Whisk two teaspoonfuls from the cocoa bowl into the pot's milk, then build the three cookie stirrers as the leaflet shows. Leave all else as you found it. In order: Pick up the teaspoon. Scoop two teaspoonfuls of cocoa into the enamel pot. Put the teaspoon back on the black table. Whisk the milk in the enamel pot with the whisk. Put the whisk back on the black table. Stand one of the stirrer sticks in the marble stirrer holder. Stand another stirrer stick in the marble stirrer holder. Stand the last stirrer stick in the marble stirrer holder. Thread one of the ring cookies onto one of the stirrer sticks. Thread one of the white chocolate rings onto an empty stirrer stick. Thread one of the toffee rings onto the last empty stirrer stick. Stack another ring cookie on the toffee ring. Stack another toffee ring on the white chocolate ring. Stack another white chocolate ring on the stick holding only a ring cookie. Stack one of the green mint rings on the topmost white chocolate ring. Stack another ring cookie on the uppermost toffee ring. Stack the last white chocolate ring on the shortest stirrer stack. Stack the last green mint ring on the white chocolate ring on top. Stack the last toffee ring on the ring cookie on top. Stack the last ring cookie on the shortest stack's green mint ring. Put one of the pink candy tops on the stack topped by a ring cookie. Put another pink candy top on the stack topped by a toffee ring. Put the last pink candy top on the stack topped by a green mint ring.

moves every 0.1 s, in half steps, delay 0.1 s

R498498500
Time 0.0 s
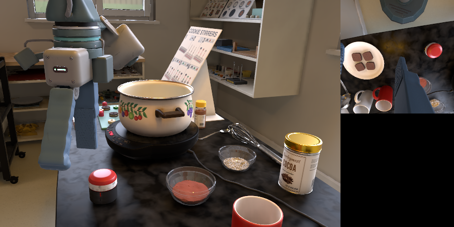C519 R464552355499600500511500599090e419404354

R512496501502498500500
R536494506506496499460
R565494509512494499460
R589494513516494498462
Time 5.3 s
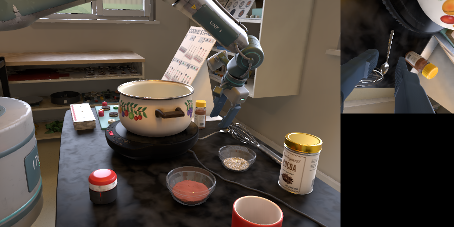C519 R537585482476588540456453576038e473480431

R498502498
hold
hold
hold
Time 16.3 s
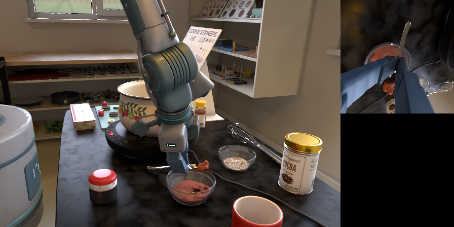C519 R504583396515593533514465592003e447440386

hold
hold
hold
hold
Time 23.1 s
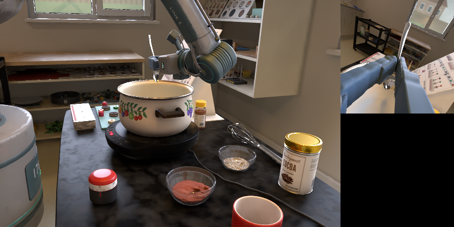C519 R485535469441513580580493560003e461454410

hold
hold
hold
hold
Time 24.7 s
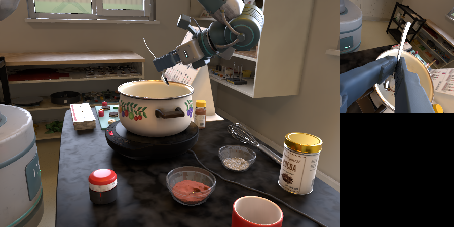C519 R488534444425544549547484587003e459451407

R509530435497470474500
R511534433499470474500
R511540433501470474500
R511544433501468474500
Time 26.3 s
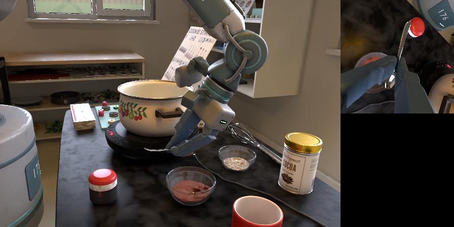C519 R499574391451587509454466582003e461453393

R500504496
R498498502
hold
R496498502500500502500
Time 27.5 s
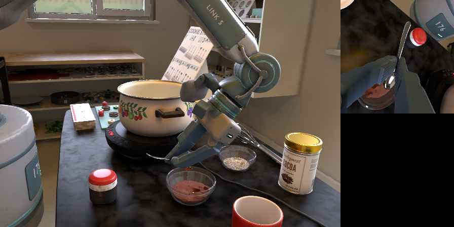C519 R497577388433574494459470586003e471467397

R492506497481500524500
R494512499481500524500
R496524500482498522500
R500532504486498519500
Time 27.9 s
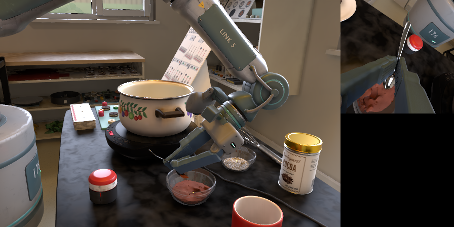C519 R497579388422560485464475590003e477479400

R501534506493500509500
R505528507500500498500
R509524509507500489500
R513522511514500481500
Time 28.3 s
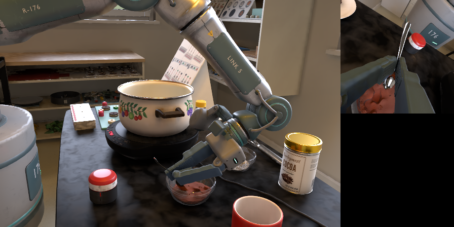C519 R498586388418555482465477591003e479486401

R513518511516500478500
R511512511519500476500
R509510511519500474500
R509506509519500474500
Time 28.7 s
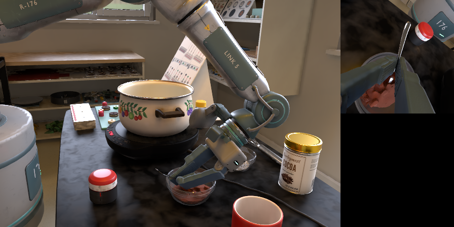C519 R501590391428569490460471587003e477479399

R507504507519500474500
R505500507521502474500
R505498507521502474500
R505494507519500476500
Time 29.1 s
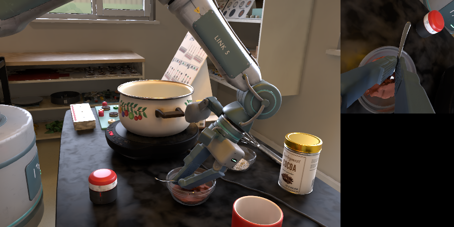C519 R502592392442581501455467583003e472470396

R504492504519500476500
R502490504519500476500
R500486502519500474500
R500482502519500474500
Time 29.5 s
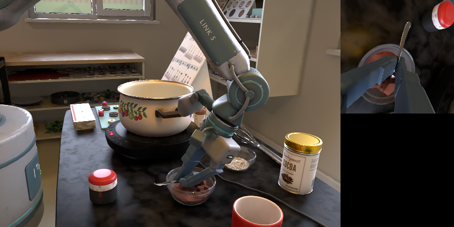C519 R503591393454588510450465579003e468463393

R498478500519500476500
R496476500519500476500
R494474497519500476500
R492472495519502476500
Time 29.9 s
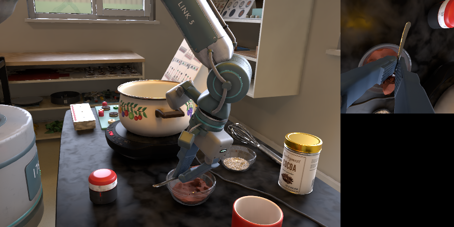C519 R503587393470593522443464574003e461454389

R492474497516502480500
R494478497512500485500
R496488500507500493500
R498494500
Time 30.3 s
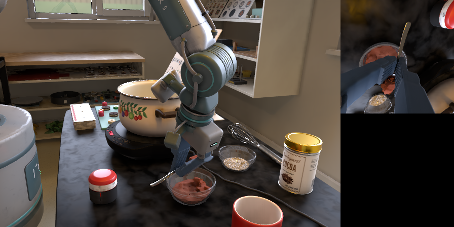C519 R502583392484593533439465571003e455447385

hold
hold
hold
hold
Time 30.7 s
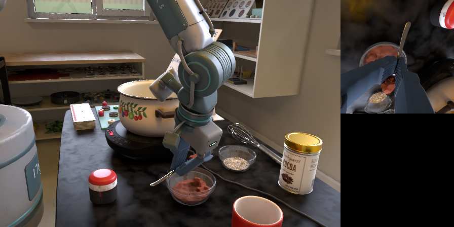C519 R502582392485593534439465570003e454447384

R496498502
R496498504
hold
hold
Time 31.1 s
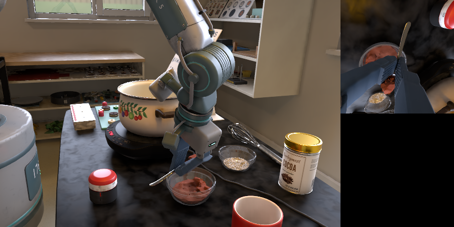C519 R502583392485593534439465570003e454447384

hold
R492482515
R487464531
R479442550
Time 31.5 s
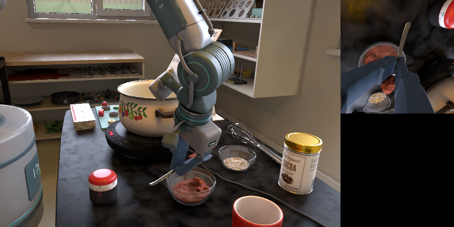C519 R501581394485593534439465570003e452445386

R473430564
R470422573
R468418579
R465418583
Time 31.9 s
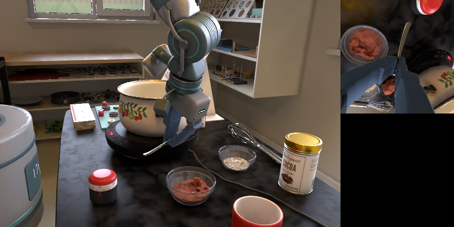C519 R497567407486593533438465571003e441434395

R463422587
R462430593
R462438597
R459448602
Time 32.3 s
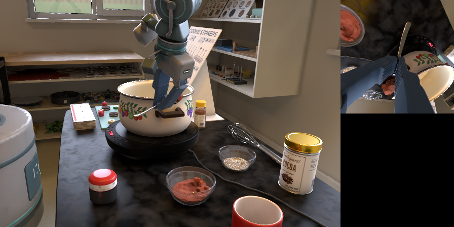C519 R491554422486593533438466571003e431427401

R457458604
R457470608
R459480606
R465490589494500499500
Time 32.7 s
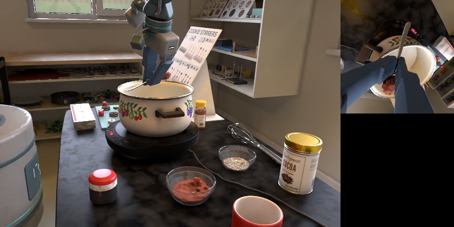C519 R483545443486593533438466571003e420423409

R475496564484500498500
R486496535474500497500
R495494512466500497500
R500492500462500496500
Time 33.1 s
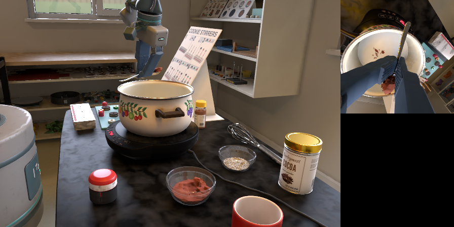C519 R478544457486597522438474574003e417422415

R500492498460498496500
R502492500460496496500
R502492500460496496500
R500492500462494496500
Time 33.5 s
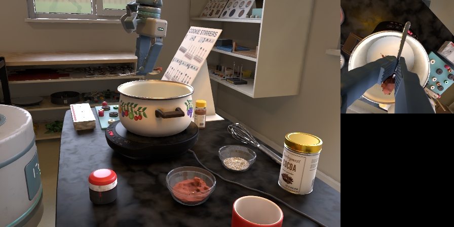C519 R478543457489599495437497577003e417424422

R500492500462494496500
R500490498460492496500
R502490498460492496500
R502490500462490496500
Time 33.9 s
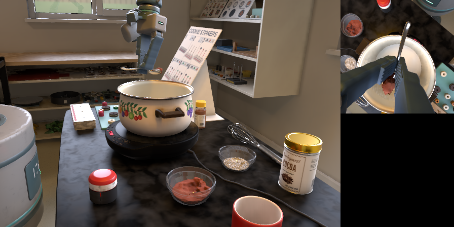C519 R478542458492594467434520572003e420427431

R502490500462488498500
R502492500462486498500
R502492500462486498500
R502490500464486498500
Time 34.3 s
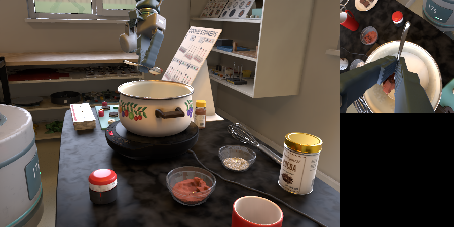C519 R479540458498582443429539559003e423433441

R502490498464484498500
R504490498464482498500
R504490500464482498500
R504488500464480500500
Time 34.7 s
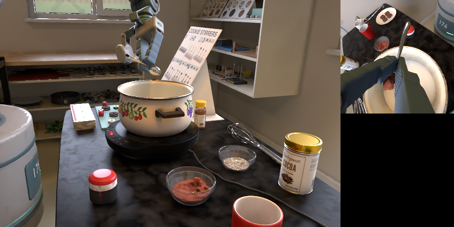C519 R480538458506565424424552538003e425439450

R504490500466480501500
R504490500468480501500
R504492502474482499500
R504494500480486500500
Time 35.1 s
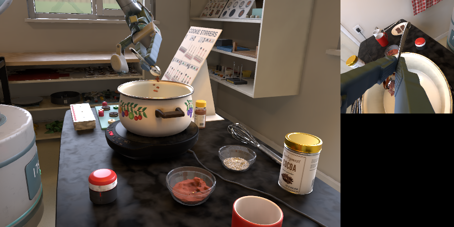C519 R482536459519543412420559511003e426446460

R502494500486490501500
R500496498
R498496498498498500500
hold
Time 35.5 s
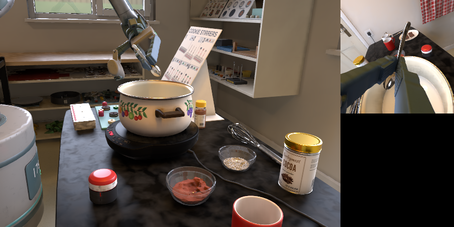C519 R482536460524535410419559501003e426448462

hold
hold
hold
R498498496
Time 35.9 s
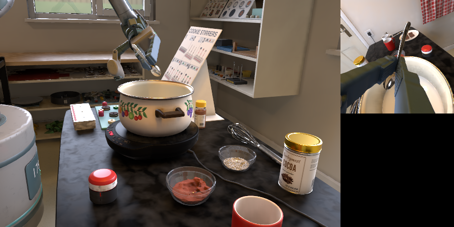C519 R482536460525535410419559501003e425448462

R499498492
hold
hold
hold
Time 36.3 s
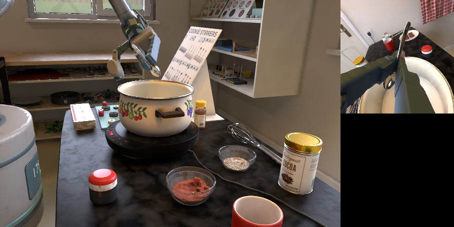C519 R482536459525535410419559501003e426447462

hold
hold
hold
hold
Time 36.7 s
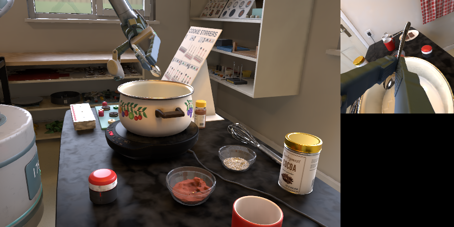C519 R482536459524535410419559501003e426447462

R508498501506504505500
R516498506511510509500
R527498511519514514500
R533498515522516516500
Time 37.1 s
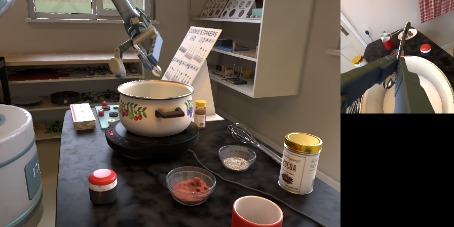C519 R484536460521539410418556506003e427448461

R534500518526518517500
R534504520528520517500
R536506518531520515500
R536506518531520513500
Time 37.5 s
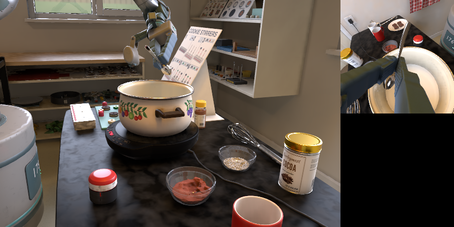C519 R492537465501558419414541528003e436451457

R536506520531520513500
R536508522531520513500
R538508522531520511500
R536510520531520509500
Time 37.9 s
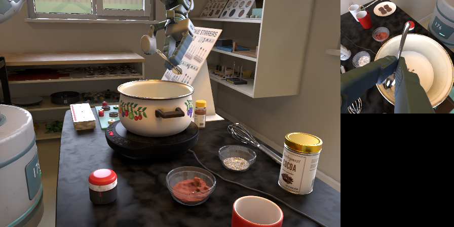C519 R498539469486572432415527546003e442454455

R536510520531518507500
R536510522534518505500
R538510522534520505500
R538512522534520505500
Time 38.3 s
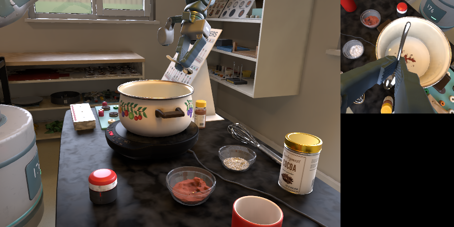C519 R506541474473584452422510561003e450459451

R538516522534520503500
R538514522534520501500
R540512522534520499500
R540512524534520499500
